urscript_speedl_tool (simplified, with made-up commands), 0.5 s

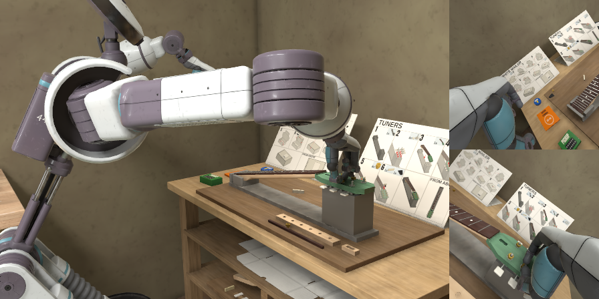R 321 398 1255, 4 100 4, 76 -6 64, 0, tips 24 44 133, 27 72 136, 9 55 82. L -82 215 1881, 1 100 0, -94 0 -35, 42, tips 22 -16 147, 21 -101 148, 9 -55 93. Base. Camera 566, -1 23 97, 100 4 0

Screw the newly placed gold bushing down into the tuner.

right: speedl(in_tool([0.000, -0.007, -0.003, -0.01, -0.12, 1.62]), a=5)
right: rq_move(255)
right: set_thumb([0.000, 0.000, 0.000])
right: set_index([0.000, 0.000, 0.000])
right: set_middle([0.000, 0.001, -0.002])
left: speedl(in_tool([0.000, 0.000, 0.000, 0.00, 0.00, 0.00]), a=5)
left: rq_move(166)
left: set_thumb([0.000, 0.000, 0.000])
left: set_index([0.000, 0.000, 0.000])
left: set_middle([0.000, 0.000, 0.000])
set_base([0.000, 0.000, 0.000])
